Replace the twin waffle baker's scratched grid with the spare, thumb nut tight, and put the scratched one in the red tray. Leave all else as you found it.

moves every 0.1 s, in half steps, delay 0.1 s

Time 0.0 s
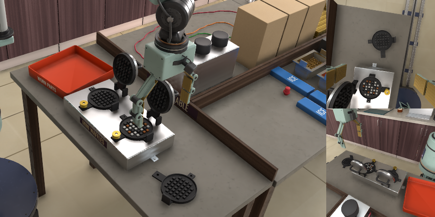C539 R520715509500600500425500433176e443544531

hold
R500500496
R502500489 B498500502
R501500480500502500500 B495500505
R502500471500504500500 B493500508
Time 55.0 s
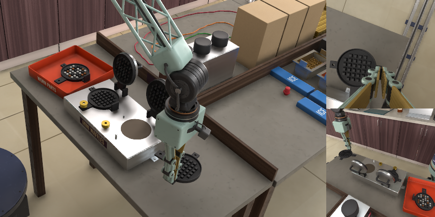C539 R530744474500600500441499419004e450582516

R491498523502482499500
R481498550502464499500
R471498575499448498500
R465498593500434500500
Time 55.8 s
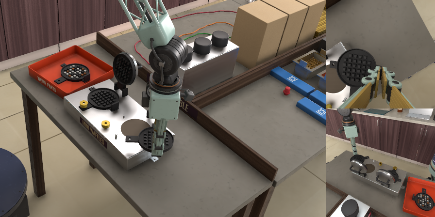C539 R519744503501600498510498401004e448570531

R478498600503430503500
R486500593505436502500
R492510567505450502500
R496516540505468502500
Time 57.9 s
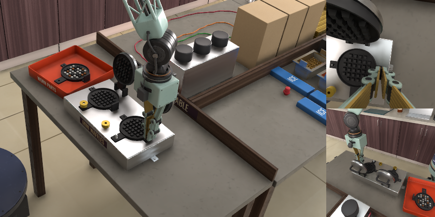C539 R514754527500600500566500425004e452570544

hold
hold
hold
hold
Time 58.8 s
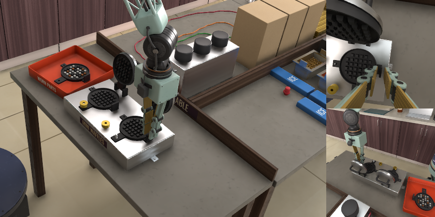C539 R514749527500600500566500425020e450567545

R463486514500462500500
R441498520500444500500
R430500525501436502500
R430498525501434502500
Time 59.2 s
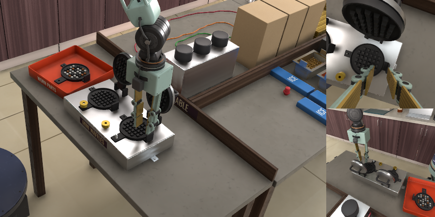C539 R507745530501600500582499443044e445561547

R430498525501434502500
R428500525499434503500
R430500525499434503500
R432504524501436504500
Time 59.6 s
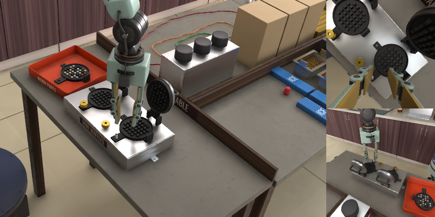C539 R491745535501600499600499490044e439554549

R435508521501436504500
R449516517501444504500
R470524511501458504500
R489524504501476504500
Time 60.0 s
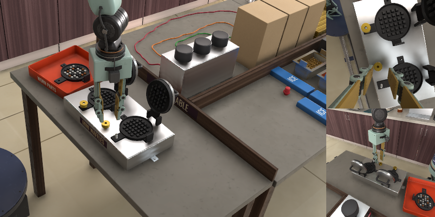C539 R477746540501600500593499537044e436551551

R496512501501492502500
hold
hold
hold
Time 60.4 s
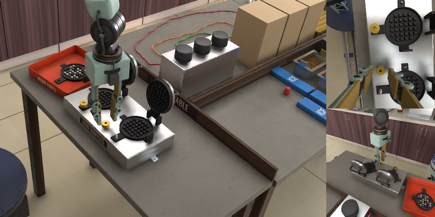C539 R476749541500600500588500547044e438553551

R500512500
R500524500
R500526500
R500518500
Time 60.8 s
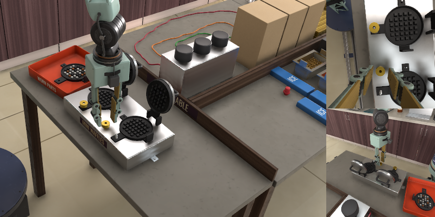C539 R476752541500600500588500547044e440555550

R500510500
hold
hold
R500500500500500500460
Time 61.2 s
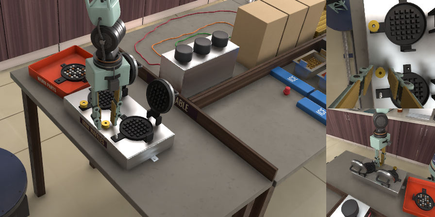C539 R476755541500600500588500547044e442557549

R500500500500500500460
R500500500500500500460
hold
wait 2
R500500500500500500462
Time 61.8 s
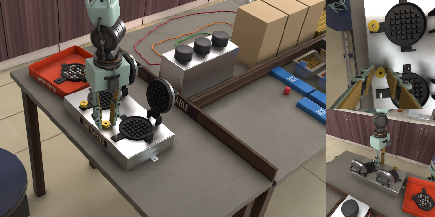C539 R476755541500600500588500547031e442557549

hold
hold
hold
hold
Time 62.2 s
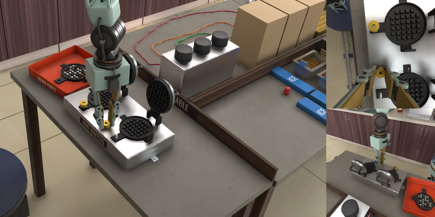C539 R476755541500600500588500547026e442557549

hold
R503476492500482500500
R513454482500464500500
R527460460500448500500
R546486440500440500500
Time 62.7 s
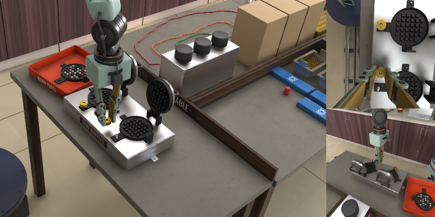C539 R478748538501600500578500562026e438554549

R546500442501446502500
R533502457498462501500
R515502477497480497500
R503500492
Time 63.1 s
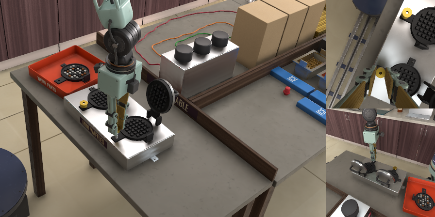C539 R486748527499600501552500585026e439557542

hold
hold
R498504501
R500508500
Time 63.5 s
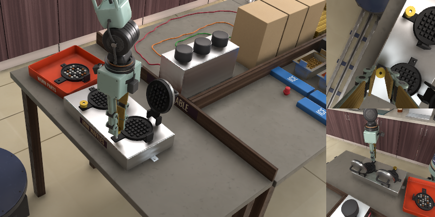C539 R486748527500600500551500586026e439556542

R500514500
R500516500
R500516500
R500514500
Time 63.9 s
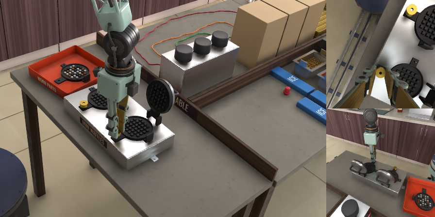C539 R486751527500600500551500586026e441558542

R500508500
hold
hold
R500504500500532500500
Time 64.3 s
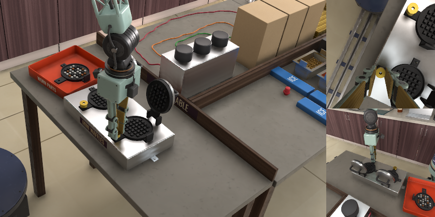C539 R486752527500600500551500586026e442559542

R500504500500568500500
R500504500500580500500
R500504500500580500500
R500504500500580500500
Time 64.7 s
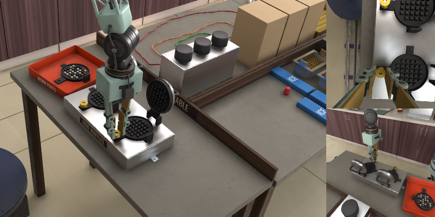C539 R486752527500600500585500553026e442559542

R500504500500582500500
R500504500500582500500
R500504500500582500500
R500504500500580500500
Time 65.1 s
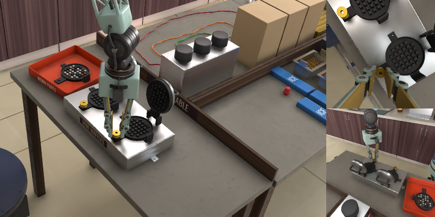C539 R486752527500600500600500494026e442559542

R500504500500582500500
R500504500500582500500
R500504500500582500500
R498504501500582500500
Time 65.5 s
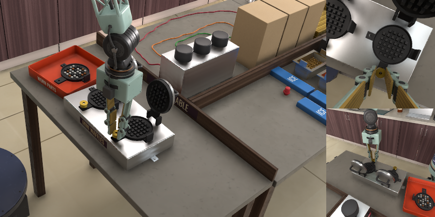C539 R486752527500600500578500438026e442559542

R498504501500580500500
R498504501500580500500
R498504501500582500500
R498504501502582499500
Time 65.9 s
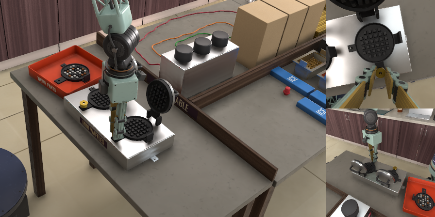C539 R486752527500600500529500404026e442559542

R498504501500580500500
R498504501500582500500
R498504501500582500500
R498504501500582500500
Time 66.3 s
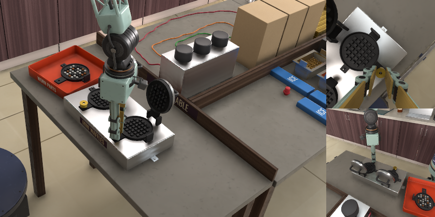C539 R486752527500600500468500405026e442559541

R498504501502580499500
R498504501500582500500
R498502501500580500500
R498502501502582499500
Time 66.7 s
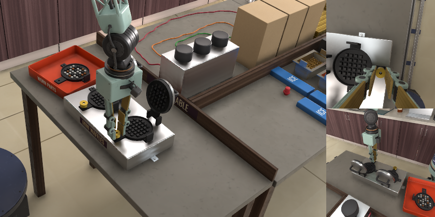C539 R486752527500600499419500441026e442559542

R498502501502582499500
R498502501502580499500
R500502500502580499500
R500502500502580499500
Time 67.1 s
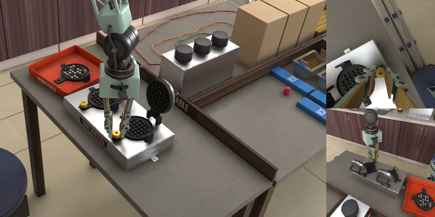C539 R486752527500600500400500498026e442559542

R500504500502582499500
R501504502500582500500
R501504502500580500500
R500504500501580497500
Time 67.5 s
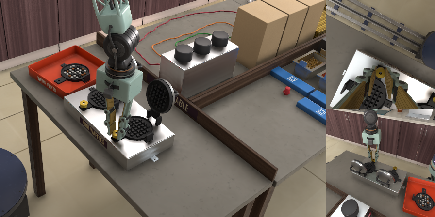C539 R486752527500600499417500556026e442559542

R500504500501582497500
R500502500500582500500
R500502500500580500500
R500502500500580500500
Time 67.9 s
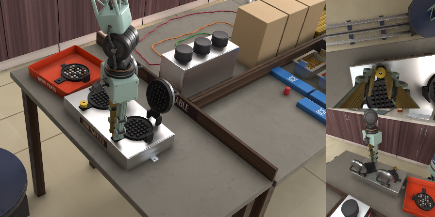C539 R486752527500600500465500594026e442559541

R501504502500570500511
R500504500500540500500
hold
hold
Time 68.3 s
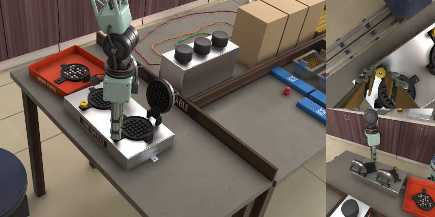C539 R486752527500600500505500600026e442559542

hold
hold
R500500500500500500500
hold
hold
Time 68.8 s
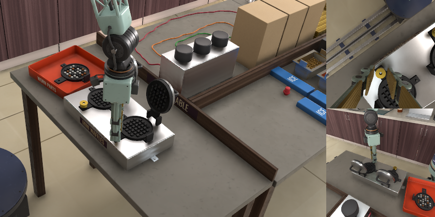C539 R486753527500600500505500600037e442560541

hold
R500498500500466500500
R500498500500432500500
R500500500500420500500
R500502500500420500500
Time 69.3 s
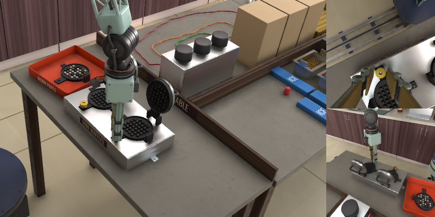C539 R486753527500600500480500598037e442560541

R500500500500420500500
R500498500500420500500
R500500500500420500500
R500500500500420500500
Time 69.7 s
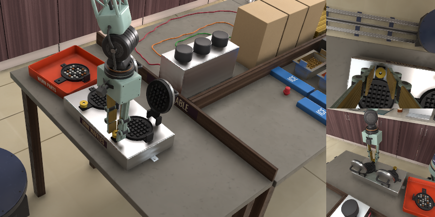C539 R486753527500600500427500568037e442559541

R500500500500420500500
R500500500500420500500
R500500500500420500500
R500500500500420500500
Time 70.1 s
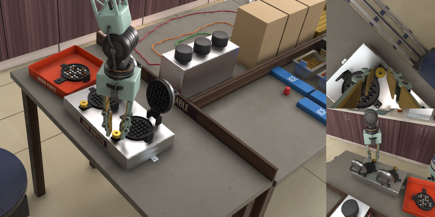C539 R486753527500600500401500514037e442560541

R500500500500420500500
R500500500500420500500
R500500500500420500500
R500498500500420500500
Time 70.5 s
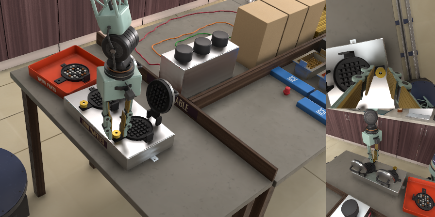C539 R486753527500600500411500454037e442560541

R500500500500420500500
R500500500498420501500
R500500500498420501500
R500500500500420500500
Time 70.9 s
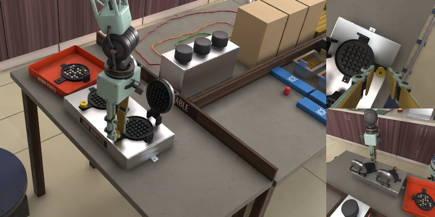C539 R486753527500600500454500411037e442560541

R500500500500420500500
R500500500500420500500
R500500500500420500500
R500500500500420500500
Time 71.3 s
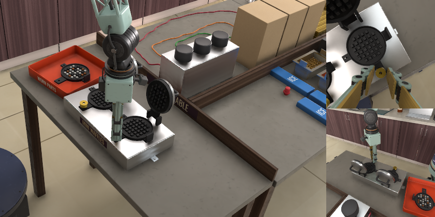C539 R486753527500600500514500401037e442560541

R500500500500420500500
R500498500500420500500
R500498500500420500500
R500500500500422500500
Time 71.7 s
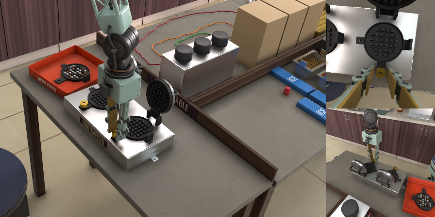C539 R486752527500600500568500427037e442559541

R500500500500420500500
R500500500500420500500
R500500500500420500500
R500500500500420500500
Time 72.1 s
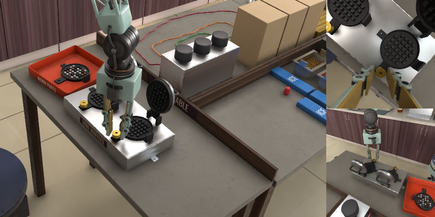C539 R486752527500600500598500479037e442559541

R500500500500420500500
R500500500500422500500
R500500500500420500500
R500500500500420500500
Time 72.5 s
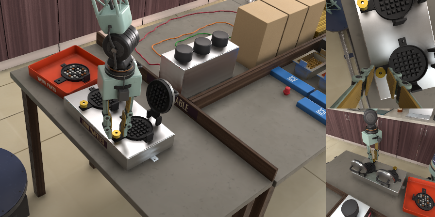C539 R486752527500600500592500539037e442559542

R500500500500420500500
R500500500500432500463
R500500500500462500500
R500500500500488500500
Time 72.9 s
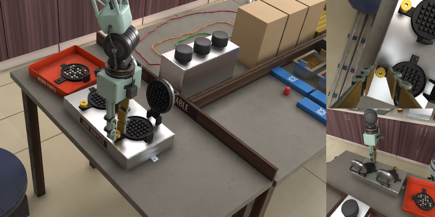C539 R486752527500600500555500583037e442559542

hold
hold
hold
hold
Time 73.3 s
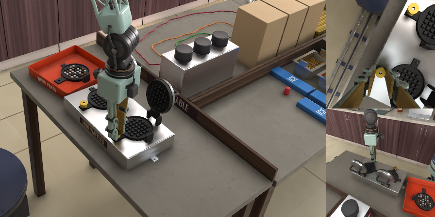C539 R486752527500600500551500586028e442559542

R500500500500534500500
R500500500500568500500
R500500500500580500500
R500500500500580500500
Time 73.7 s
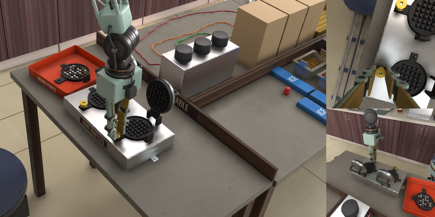C539 R486752527500600500571500571027e442559541

R500500500500580500500
R500500500500580500500
R500500500500580500500
R500500500500580500500
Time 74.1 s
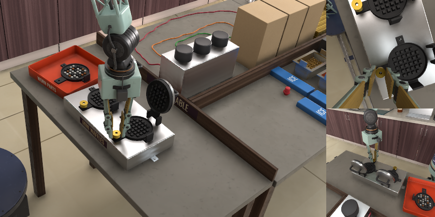C539 R486752527500600500599500517027e442559541

R500500500500580500500
R500500500500580500500
R500500500500580500500
R500500500500580500500
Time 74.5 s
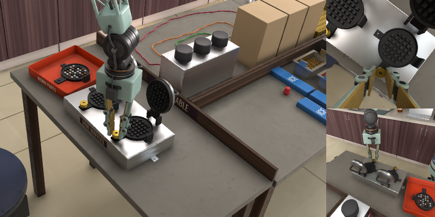C539 R486752527500600500590500457027e442559541

R500500500500580500500
R500500500500580500500
R500500500500580500500
R500500500500580500500
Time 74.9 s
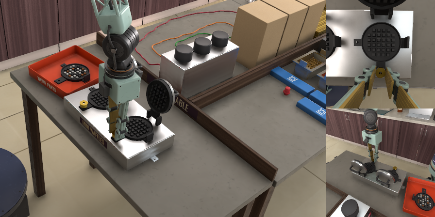C539 R486752527500600500549500413027e442559541

R500500500500580500500
R500500500500580500500
R500500500500580500500
R500500500500580500500
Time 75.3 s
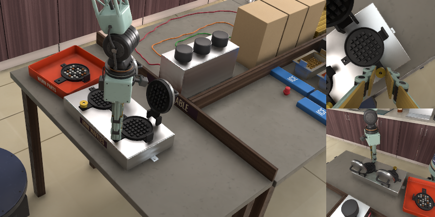C539 R486752527500600500490500400027e442559541

R500500500500580500500
R500500500500580500500
R500500500500580500500
R500500500500582500500
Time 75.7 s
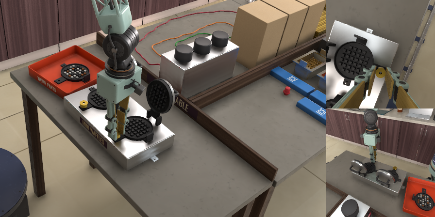C539 R486752527500600500435500424027e442559541

R500500500500580500500
R500500500502580499500
R501500502500580500500
R500500500500580500500
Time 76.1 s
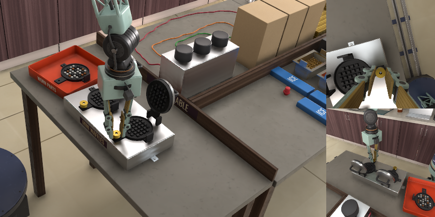C539 R486753527500600500403500476027e442559541

R500500500502580499500
R500500500502580499500
R500500500500580500500
R501500502498580501500
